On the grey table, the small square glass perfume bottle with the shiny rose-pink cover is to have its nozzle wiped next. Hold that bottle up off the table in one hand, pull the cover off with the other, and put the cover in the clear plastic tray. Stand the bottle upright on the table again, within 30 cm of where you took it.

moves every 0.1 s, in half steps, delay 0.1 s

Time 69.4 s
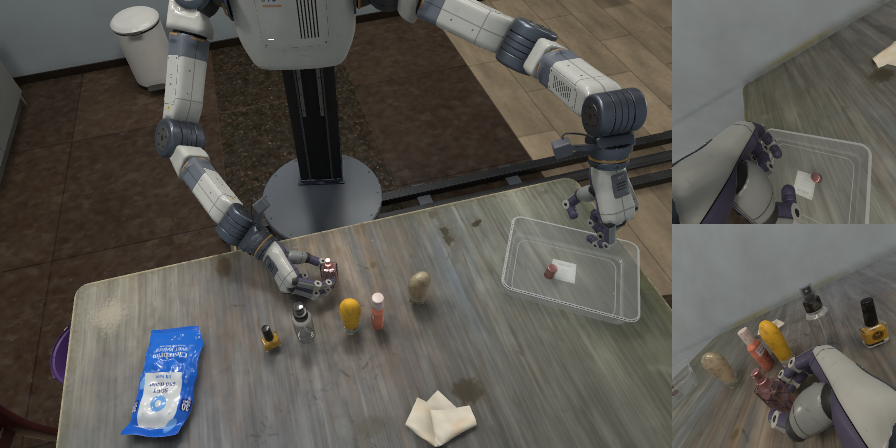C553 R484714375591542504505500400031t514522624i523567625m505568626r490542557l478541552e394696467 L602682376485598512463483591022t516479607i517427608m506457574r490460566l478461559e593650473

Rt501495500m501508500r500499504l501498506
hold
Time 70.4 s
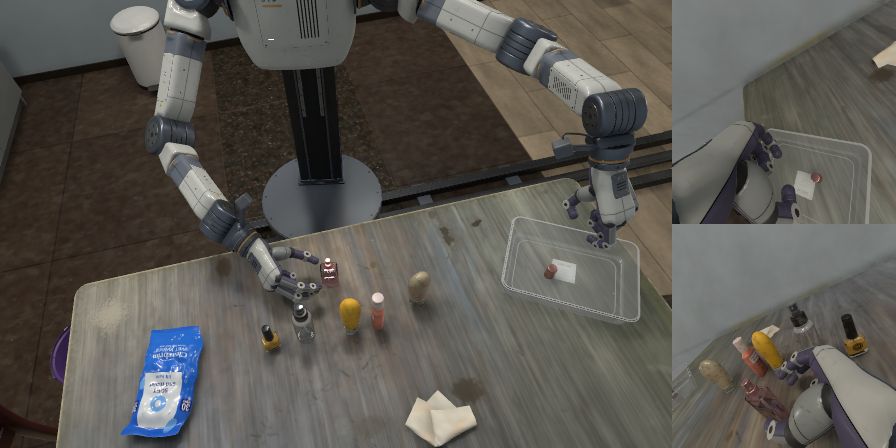C553 R473708375591542504505500400051t515514624i524579626m506580625r490541565l479539560e384694468 L602682376485598512463483591022t516479607i517427608m506457574r490460566l478461559e593650473

R432424495
R450428497
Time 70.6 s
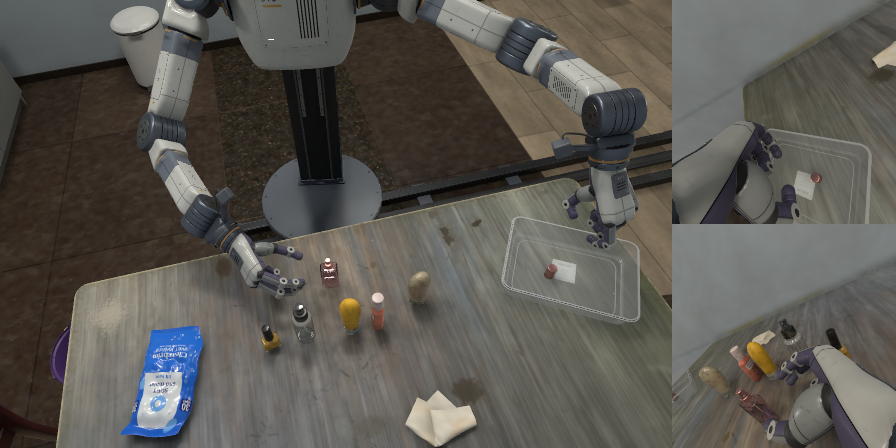C553 R465701374591542504505500400051t515514624i524579626m506580625r490541566l479539560e379691468 L602682376485598512463483591022t516479607i517427608m506457574r490460566l478461559e593650473

R466446498
R482472498
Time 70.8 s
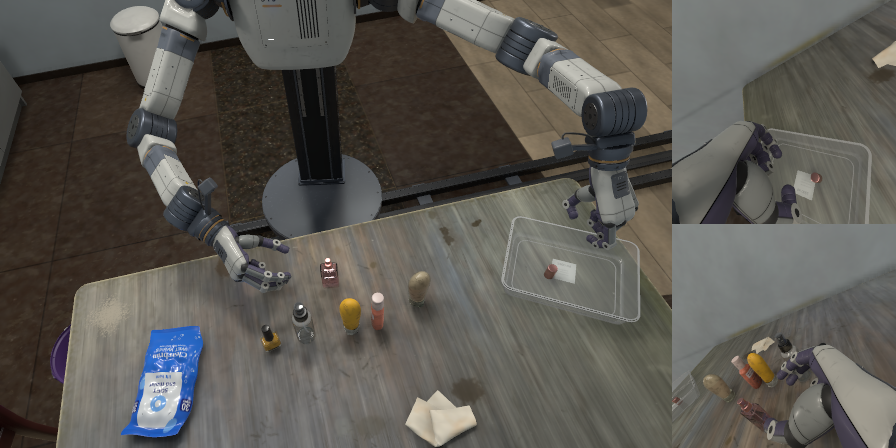C553 R461695374591542504505500400051t515514624i524579626m506580625r490541566l479539560e376689468 L602682376485598512463483591022t516479607i517427608m506457574r490460566l478461559e593650473

R492488498
hold
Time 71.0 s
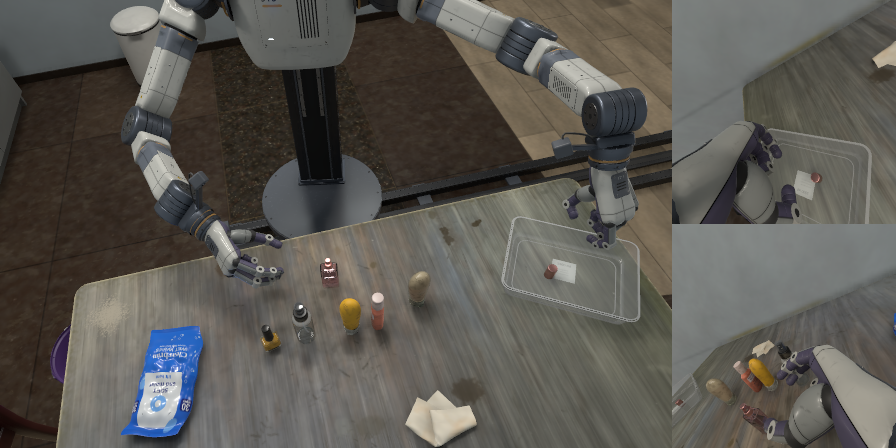C553 R459692374591542504505500400051t515514624i524579626m506580625r490541566l479539560e375688468 L602682376485598512463483591022t516479607i517427608m506457574r490460566l478461559e593650473

hold
hold
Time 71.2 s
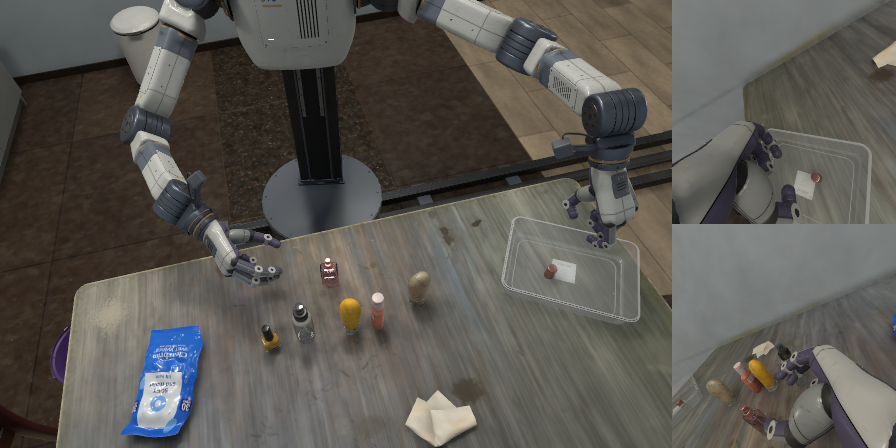C553 R459692374591542504505500400051t515514624i524579626m506580625r490541566l479539560e375688468 L602682376485598513463483591022t516479607i517427608m506457574r490460566l478461559e593650473

hold
hold
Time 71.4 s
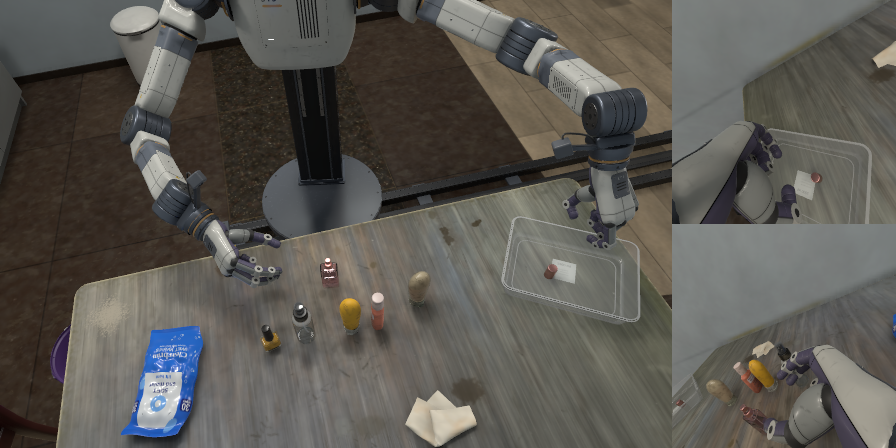C553 R459692374591542504505500400051t515514624i524579626m506580625r490541566l479539560e375688468 L602682376485598512463483591022t516479607i517427608m506457574r490460566l478461559e593650473

hold
hold
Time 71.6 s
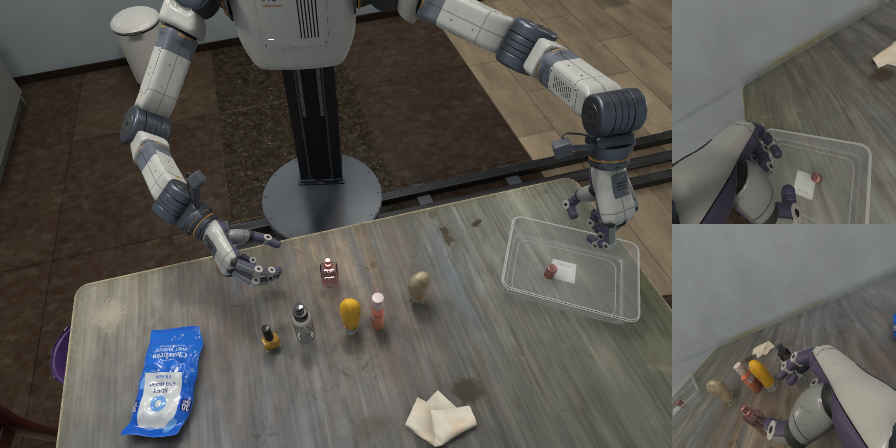C553 R459692374591542504505500400051t515514624i524579626m506580625r490541566l479539560e375688468 L602682376485598512463483591022t516479607i517427608m506457574r490460566l478461559e593650473

hold
hold
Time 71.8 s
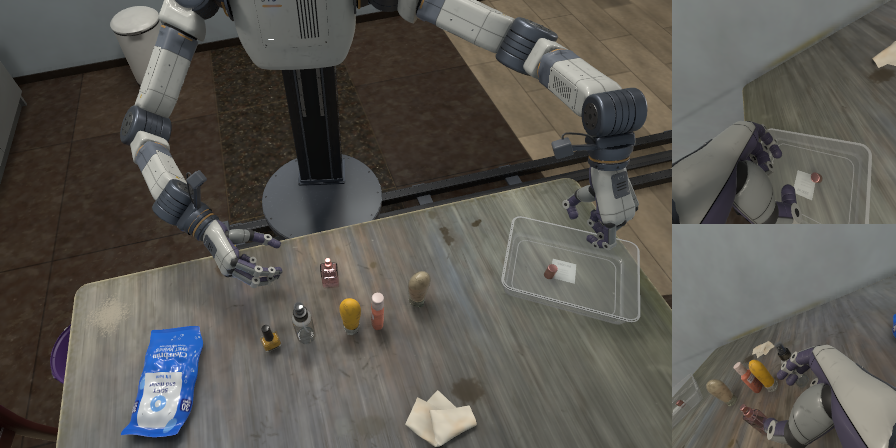C553 R459692374591542504505500400051t515514624i524579626m506580625r490541566l479539560e375688468 L602682376485598512463483591022t516479607i517427608m506457574r490460566l478461559e593650473

done
